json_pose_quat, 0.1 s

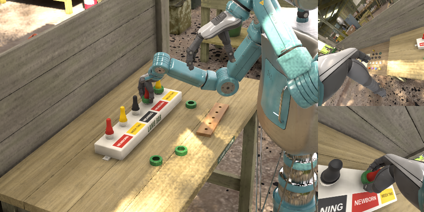R 493 -437 72, 1 1 -100, 24 -97 0, 39, tips 10 20 124, 25 73 125, 7 75 125. L 459 251 530, 0 0 -100, -100 0 0, 96, tips 15 12 123, 21 -106 124, 4 -106 125. Base. Camera 885 1429 1087, -20 -85 -48, -97 24 -2
{"right": {"position": [0.493, -0.437, 0.072], "rotation": [0.002, -0.993, -0.121, -0.003], "gripper": 0.039, "thumb": [0.010, 0.020, 0.124], "index": [0.025, 0.073, 0.125], "middle": [0.007, 0.075, 0.125]}, "left": {"position": [0.459, 0.251, 0.530], "rotation": [0.001, 0.707, -0.707, 0.002], "gripper": 0.096, "thumb": [0.015, 0.012, 0.123], "index": [0.021, -0.106, 0.124], "middle": [0.004, -0.106, 0.125]}, "base": [0.000, 0.000, 0.000]}

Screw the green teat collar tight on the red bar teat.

{"right": {"position": [0.491, -0.437, 0.072], "rotation": [0.000, -0.998, 0.069, 0.001], "gripper": 0.022, "thumb": [0.020, 0.043, 0.119], "index": [0.023, 0.064, 0.123], "middle": [0.006, 0.064, 0.122]}, "left": {"position": [0.458, 0.250, 0.530]}, "base": [0.000, 0.000, -0.001]}
